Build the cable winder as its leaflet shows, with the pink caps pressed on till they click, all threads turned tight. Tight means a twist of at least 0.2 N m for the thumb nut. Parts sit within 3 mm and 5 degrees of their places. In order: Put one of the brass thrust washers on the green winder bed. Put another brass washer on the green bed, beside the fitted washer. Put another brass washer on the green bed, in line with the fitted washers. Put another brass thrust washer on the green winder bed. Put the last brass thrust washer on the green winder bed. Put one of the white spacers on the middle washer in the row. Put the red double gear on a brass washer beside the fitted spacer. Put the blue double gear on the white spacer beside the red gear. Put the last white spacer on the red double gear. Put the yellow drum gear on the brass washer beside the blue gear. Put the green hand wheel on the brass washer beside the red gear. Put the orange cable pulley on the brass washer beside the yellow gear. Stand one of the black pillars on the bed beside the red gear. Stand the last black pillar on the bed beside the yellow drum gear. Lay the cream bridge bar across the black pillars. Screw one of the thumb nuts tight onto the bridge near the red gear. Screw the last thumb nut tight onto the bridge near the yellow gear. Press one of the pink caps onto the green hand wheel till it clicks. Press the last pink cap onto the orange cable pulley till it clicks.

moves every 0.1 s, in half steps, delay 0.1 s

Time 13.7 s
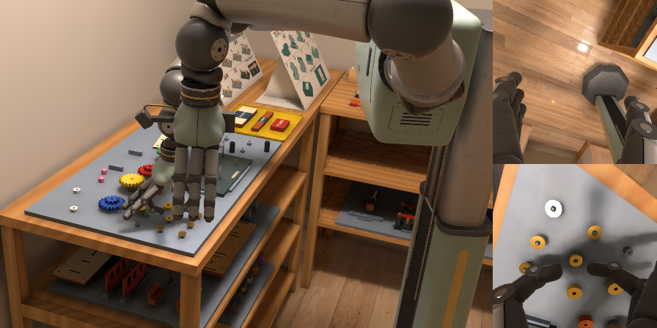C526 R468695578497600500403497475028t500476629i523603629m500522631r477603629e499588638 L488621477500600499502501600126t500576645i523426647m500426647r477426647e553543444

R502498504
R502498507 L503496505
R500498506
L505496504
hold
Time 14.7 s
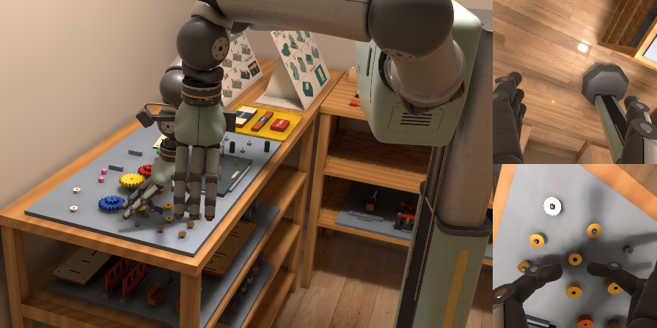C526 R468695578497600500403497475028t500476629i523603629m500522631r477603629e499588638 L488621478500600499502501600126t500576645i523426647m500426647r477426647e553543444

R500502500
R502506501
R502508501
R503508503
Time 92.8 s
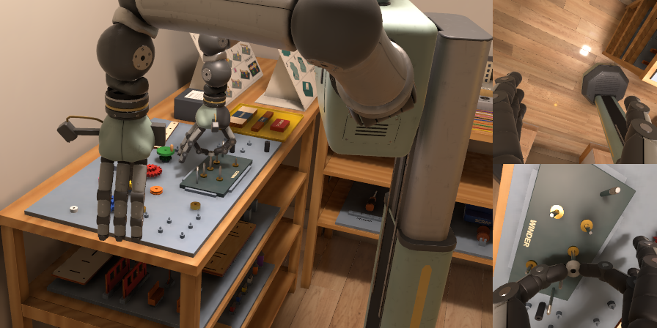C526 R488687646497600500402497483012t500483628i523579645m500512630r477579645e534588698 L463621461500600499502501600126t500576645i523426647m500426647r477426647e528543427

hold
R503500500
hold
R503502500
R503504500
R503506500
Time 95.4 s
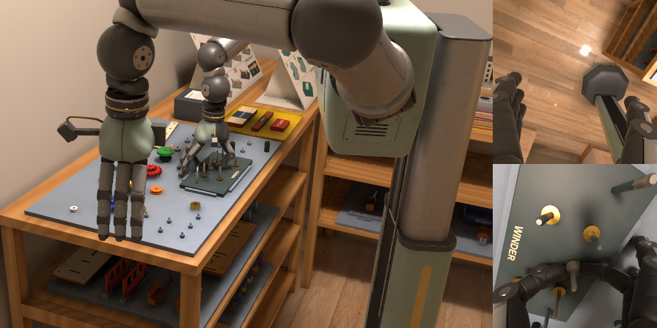C526 R488697646497600500402497483012t500483628i523579645m500512630r477579645e531591697 L464621460500600499502501600126t500576645i523426647m500426647r477426647e528543427

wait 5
R503500500t500503499i500499500m500495498
Rt500501500i500499500m500498500
Rt500499500i500501500m500501500
Ri500501500
Rt500499500
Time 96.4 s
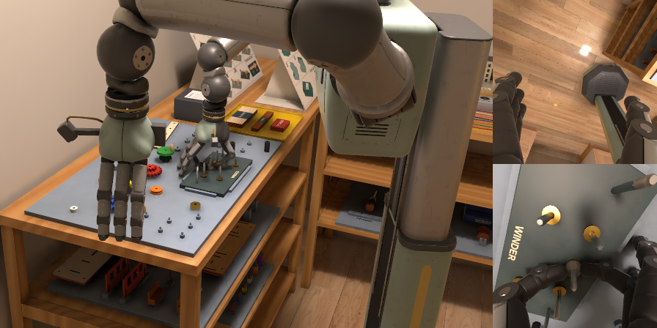C526 R488697646497600500402497483015t500482628i523580645m500514630r477579645e532591697 L464621460500600499502501600126t500576645i523426647m500426647r477426647e528543427

Rt500498500m500501500
Rt500496500m500503500
Rt500492500i500508495m500509500r500509495
Rt500490501i500515491m500513500r500514492
Rt500489500i500517489m500513500r500517489
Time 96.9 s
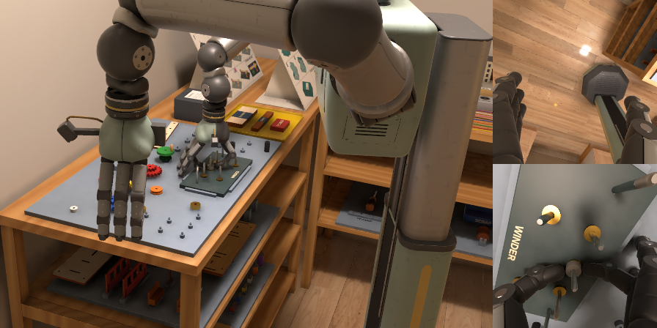C526 R488697646497600499402497483027t500476628i523585642m500521630r477585642e532591697 L464621461500600499502501600126t500576645i523426647m500426647r477426647e528543427

Rt500493500i500513491r500513491
Ri500510492m500504500r500511492
Rt500499501i500507494r500507494
Rt500500501r500505496
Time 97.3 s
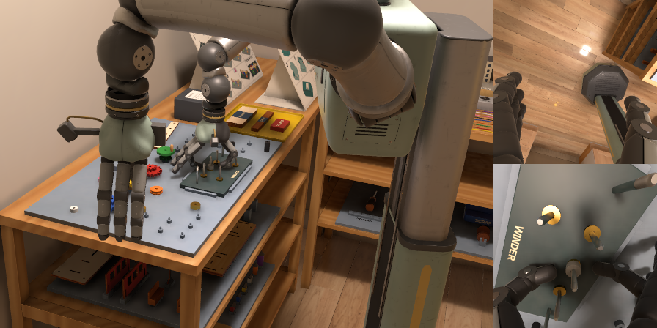C526 R488697646497600499402497483042t500469628i523600631m500529630r477600632e532591697 L464621461500600499502501600126t500576645i523426647m500426647r477426647e528543427

Ri500503498
hold
R500498500
R501492499
R501482499
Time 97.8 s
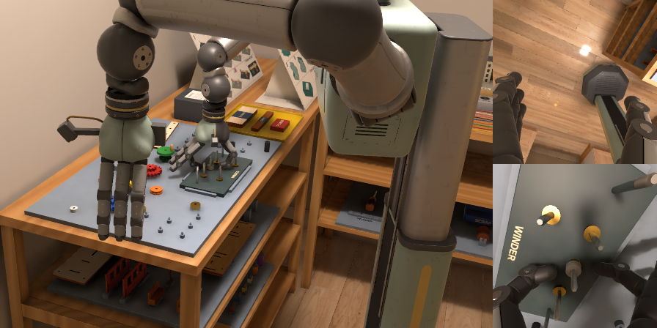C526 R488697646497600499402497483042t500469629i523603629m500529630r477603629e532591697 L464621461500600499502501600126t500576645i523426647m500426647r477426647e528543427

R503462500
R500446500
R493438499
R481440497500498500500
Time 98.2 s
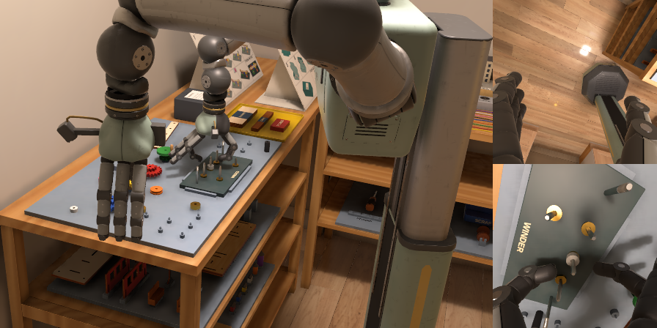C526 R487688646497600499402497483042t500469629i523603629m500529630r477602629e534588698 L464621461500600499502501600126t500576645i523426647m500426647r477426647e528543427

R458460493500496500500
R434482487501494499500
R411498486501492499500
R398510482500492500500e412496457
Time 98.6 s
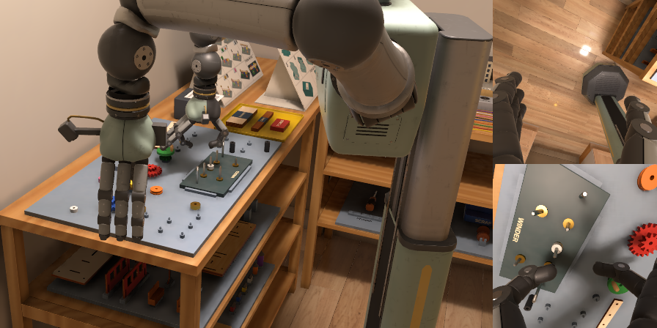C526 R476681644498600500402498479042t500469629i523603629m500529630r477602629e523587694 L464621461500600499502501600126t500576645i523426647m500426647r477426647e528543427

R395526482500492500500e415504451
R401536485500492500500e419512447
R421542486500494500500e436522452
R441536491501496501500e451520459
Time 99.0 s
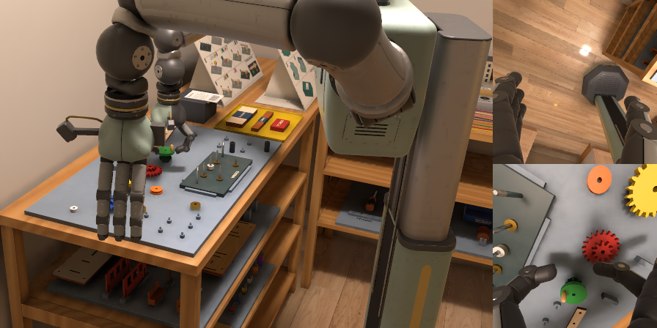C526 R457687641499600499403499474042t500469629i523603629m500529630r477602629e510588686 L463621460500600499502501600126t500576645i523426647m500426647r477426647e528543427

R467524495
R486512498
R497504500499498501500
hold
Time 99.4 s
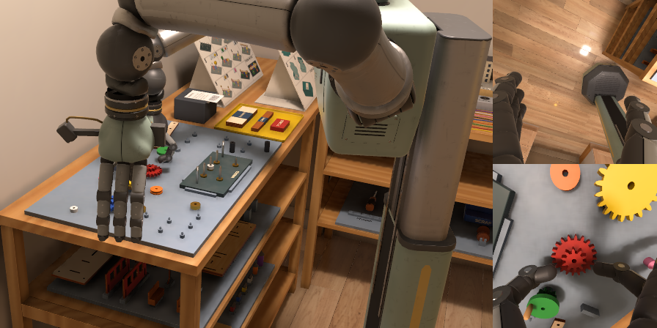C526 R447693639499600500404499472042t500469629i523603629m500529630r477602629e503591680 L463621460500600499502501600126t500576645i523426647m500426647r477426647e529543426

hold
hold
R503502500
R504506498
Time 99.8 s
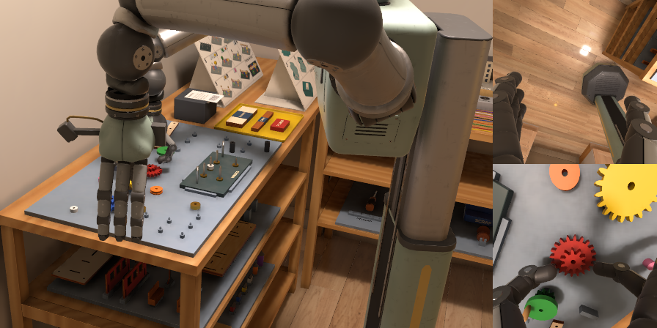C526 R448693639498600499404498471042t500469629i523603629m500529630r477602629e503591681 L463621460500600499502501600126t500576645i523426647m500426647r477426647e529543426

R504510498
R503514500
R503512500
R503508500
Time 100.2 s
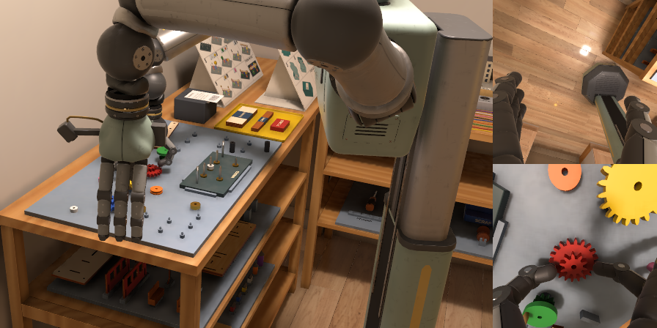C526 R448696639499600499404498471042t500469629i523603629m500529630r477602629e503592680 L464621460500600499502501600126t500576645i523426647m500426647r477426647e528543426

hold
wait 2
Rt500504500m500497500
R500498500t500508500m500493500
Rt500511500m500490500
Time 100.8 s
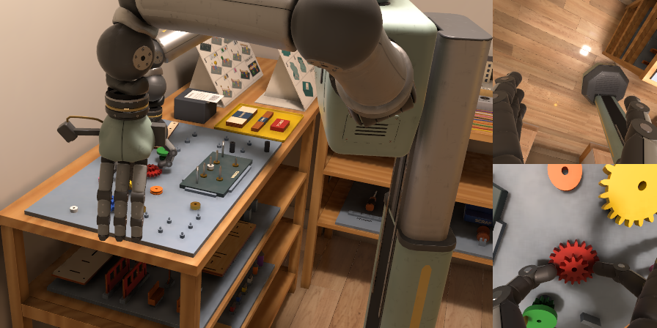C526 R448696639498600499404498471041t500470629i523603629m500528630r477602629e503593680 L464621460500600499502501600126t500576645i523426647m500426647r477426647e528543426

Rt500500499m500499500
Rt500502498i500498501m500496498r500499501
Rt500504497i500495504m500493496r500495504
Rt500507497i500494505m500489495r500492506
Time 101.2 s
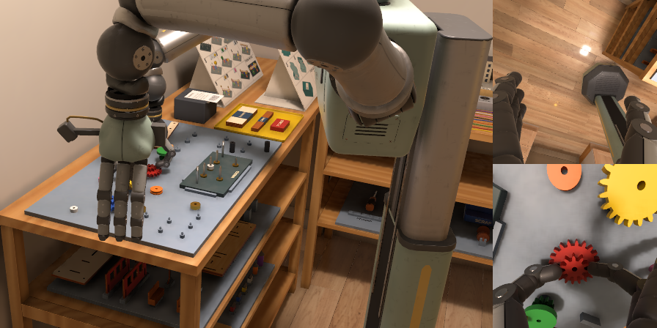C526 R448696639498600499404498471029t500475628i523601630m500522630r477602630e502593680 L464621460500600499502501600126t500576645i523426647m500426647r477426647e528543426

Rt500506498i500494505m500492497r500493506
Rt500504499i500494505m500495499r500494505
Rt500503499i500494505m500496499r500493505
Ri500493505r500494504
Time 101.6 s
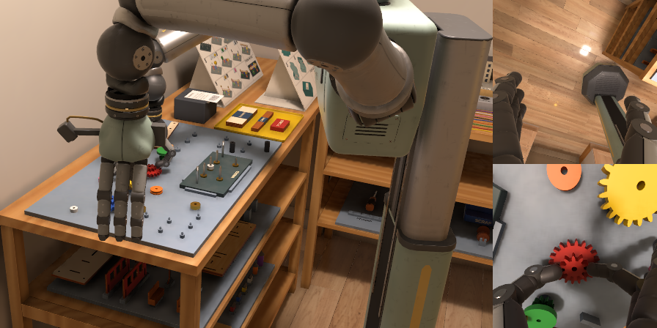C526 R448696639499600499404498471028t500476629i523595636m500521630r477594636e502593680 L464621460500600499502501600126t500576645i523426647m500426647r477426647e528543427

Rr500497502
Ri500498502r500497502
Ri500498501r500496502
hold
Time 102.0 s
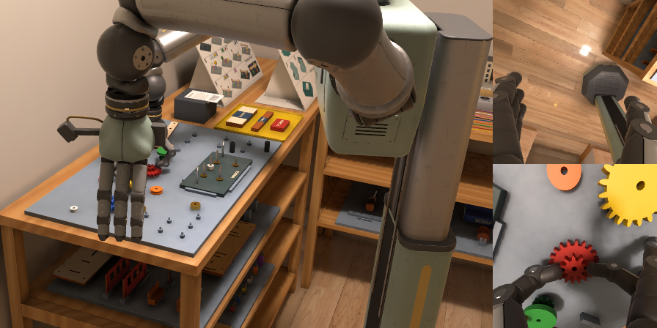C526 R448696639498600499404498471028t500476629i523590639m500521630r477589640e502593680 L464621460500600499502501600126t500576645i523426647m500426647r477426647e528543427

R501496501i500500499
R501492501r500497502
R503476500t500504499m500495499r500496502
R503456500
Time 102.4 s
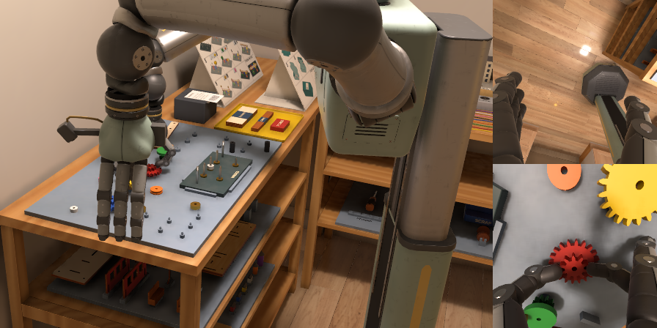C526 R448696639499600499404498471028t500476629i523584643m500521630r477585642e503592680 L463621460500600499502501600126t500576645i523426647m500426647r477426647e528543427

R506442500
R510432498e506462508
R527436497m500494497r500499500e511454512
R548448494e519460517 Le496496504
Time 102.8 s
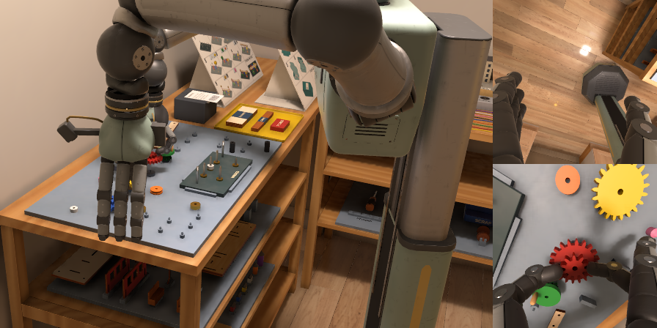C526 R449682639498600499404498471027t500477629i523585643m500522631r477581644e505584683 L463621460500600499502501600126t500576645i523426647m500426647r477426647e528543426

R569468494e528468522 Le495498506
R590486492e540482527
R599500491t500504498m500493497
R601510491m500494497
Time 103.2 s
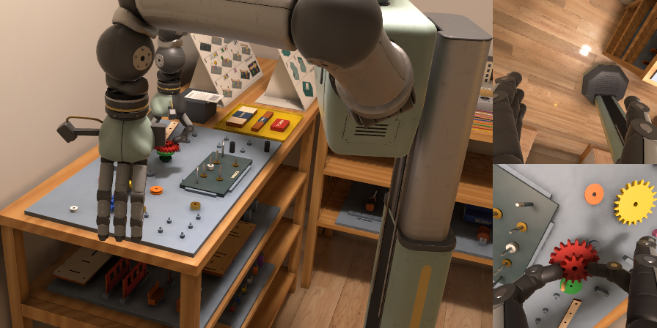C526 R462677638498600499404498471027t500476629i523585643m500521630r477580644e512580688 L463621460500600499502501600126t500576645i523426647m500426647r477426647e529543427

R590518492501500499500i500505497r500499500
R569526491
R548528494
R527520497r500501500
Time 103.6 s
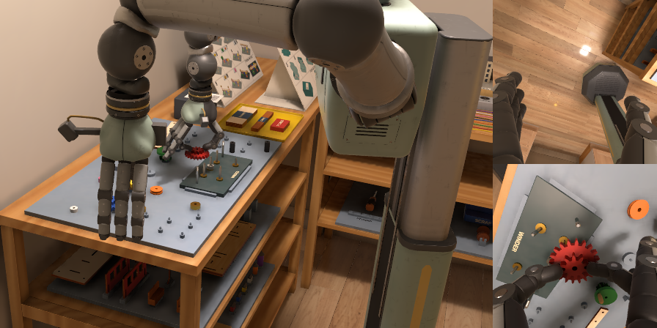C526 R482681636498600500404498471027t500476629i523588641m500521630r477579644e521584693 L464621461500600499502501600126t500576645i523426647m500426647r477426647e528543427

R511508499
hold
R503500500
hold
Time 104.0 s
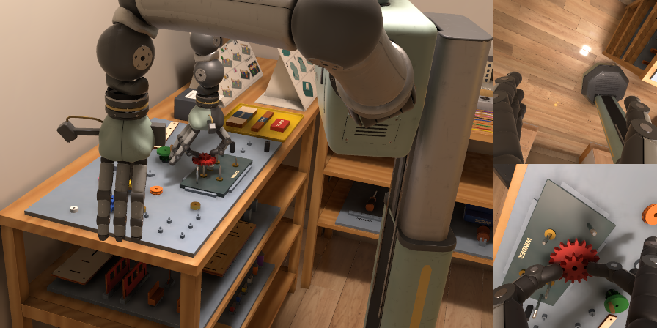C526 R484684635499600500404499472027t500476629i523590640m500521630r477580644e521584693 L464621460500600499502501600126t500576645i523426647m500426647r477426647e528543427

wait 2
R501500501
R503504503
R504506501
R503506500
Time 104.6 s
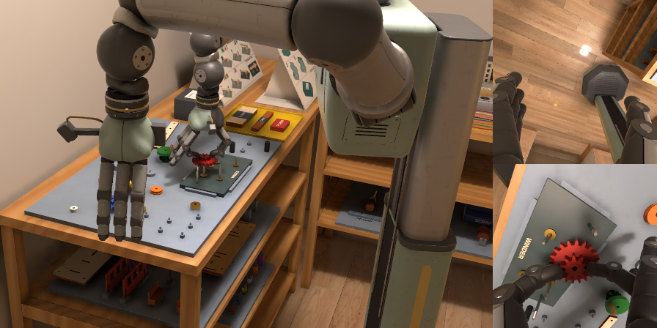C526 R484684636499600500404499471027t500476629i523590640m500521630r477580644e521585693 L463621460500600499502501600126t500576645i523426647m500426647r477426647e529543427

R501504499
R501504499
R501506501
R501506501
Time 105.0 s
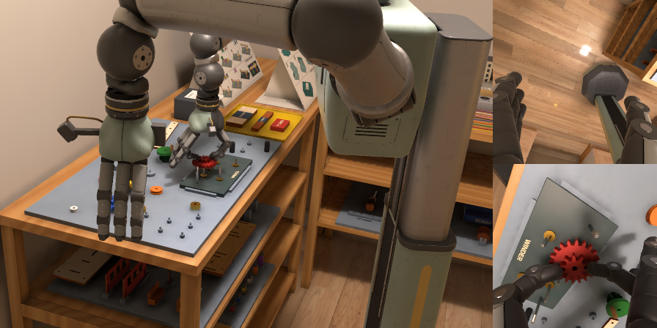C526 R484686636499600500404499471027t500476629i523590640m500521630r477580644e521585693 L463621460500600499502501600126t500576645i523426647m500426647r477426647e529543427

R501508501
R503510500
R503510500
R501510501
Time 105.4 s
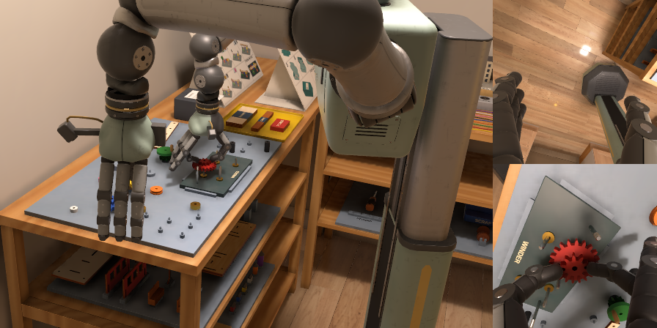C526 R484688636499600500404499471027t500476629i523590640m500521630r477580644e521586693 L464621460500600499502501600126t500576645i523426647m500426647r477426647e529543427

R501510501
R503510500e494500498
R503510500e493498496
R501510501
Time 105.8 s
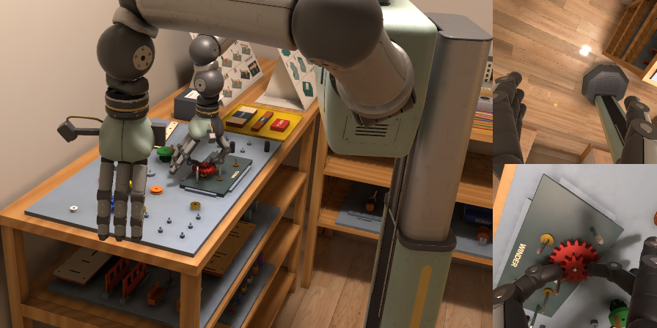C526 R485690636499600500404499471027t500476629i523590640m500521630r477580644e520587693 L463621460500600499502501600126t500576645i523426647m500426647r477426647e529543427

R501510501
R501510501
R501510501
R501512501
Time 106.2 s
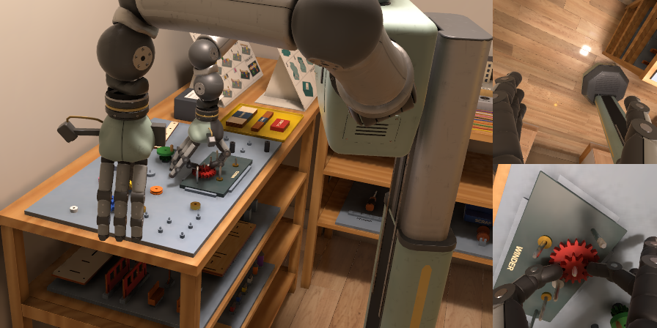C526 R484693636499600500404499471027t500476629i523590640m500521630r477580644e519588692 L464621460500600499502501600126t500576645i523426647m500426647r477426647e528543427

R501512501m500493497
R501508501r500499501
hold
Rt500505498m500492497r500498501
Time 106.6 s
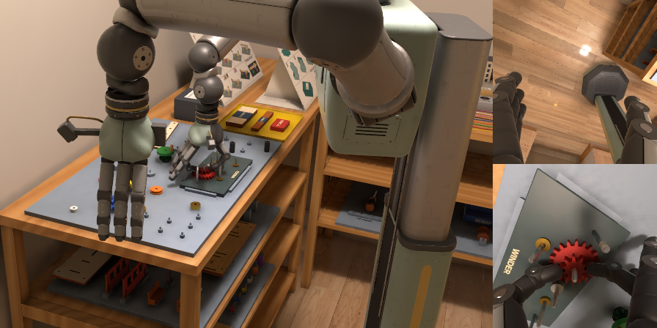C526 R484695636499600500404499471027t500476629i523590640m500521630r477580644e519588692 L464621460500600499502501600126t500576645i523426647m500426647r477426647e528543427

R501500501t500506498m500490496
Ri500499500
Rr500499500
hold
Ri500496502
Ri500494503
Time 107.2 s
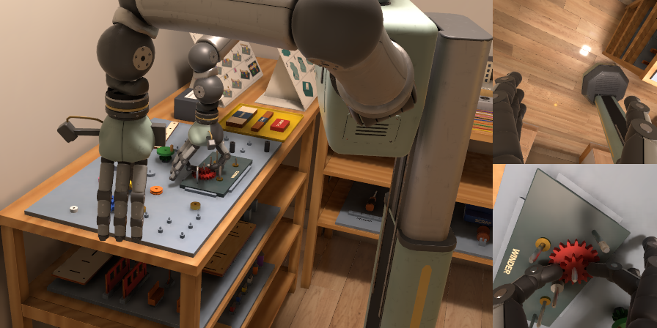C526 R484695636499600500404499471027t500476629i523588640m500521630r477578645e519588692 L464621460500600499502501600126t500576645i523426647m500426647r477426647e528543427

Rt500504499i500497502m500494498
Rt500501500i500502499m500499500
Rt500499500i500504498m500501500
hold
Rt500498500m500502500
R503498500t500498500m500502500
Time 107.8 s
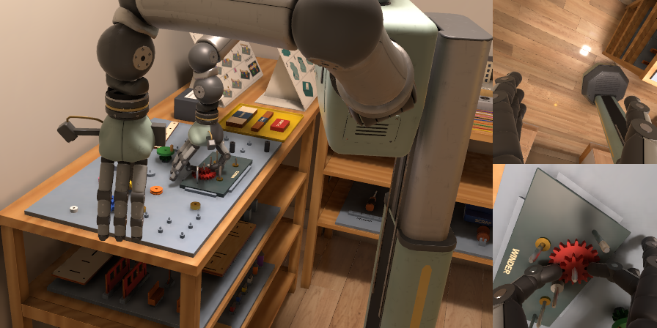C526 R484695636499600500404499471029t500476629i523587641m500522630r477578645e519588692 L464621460500600499502501600126t500576645i523426647m500426647r477426647e528543427

Rt500495500m500505500
Rt500494500i500507495m500506500r500511494
Ri500511492r500517491
Rt500497500i500511492
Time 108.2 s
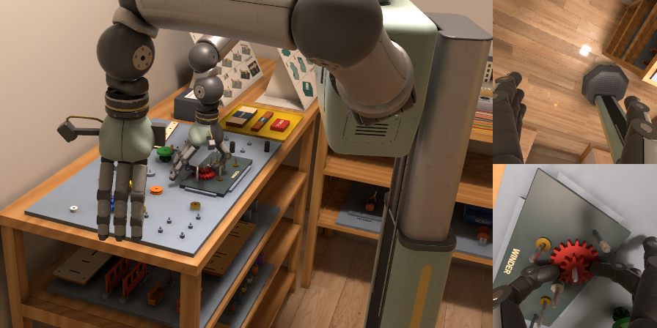C526 R484695636499600500404499471038t500471629i523590639m500527630r477582643e519588692 L464621460500600499502501600126t500576645i523426647m500426647r477426647e528543427

Ri500509493r500513491
Ri500506495r500509492
R500496500r500508494
R500492500
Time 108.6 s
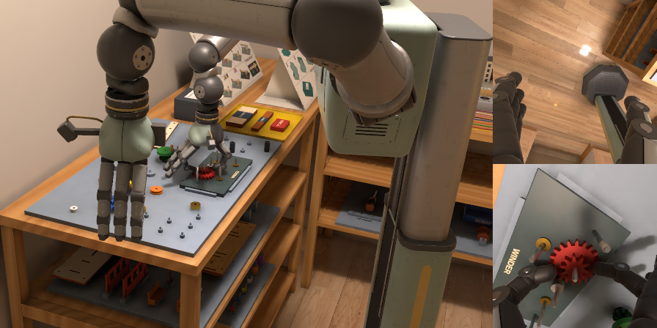C526 R484694636499600500404499471042t500469629i523601630m500529630r477599632e519588692 L463621460500600499502501600126t500576645i523426647m500426647r477426647e528543427

R503478500
R503456500i500501499r500501499
R498442496
R489442488
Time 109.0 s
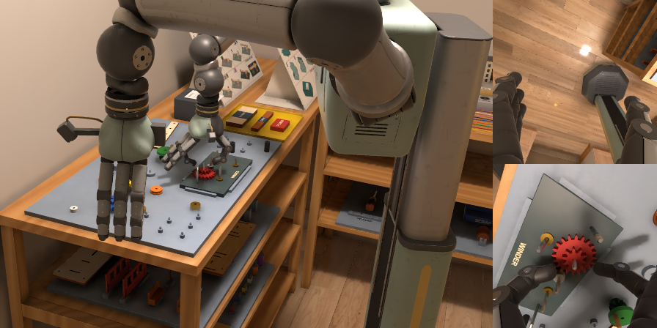C526 R484686635498600500404498471042t500469629i523602629m500529630r477602629e521585693 L464621461500600499502501600126t500576645i523426647m500426647r477426647e528543427

R475452478
R454470462
R436486449
R422496437e414490440
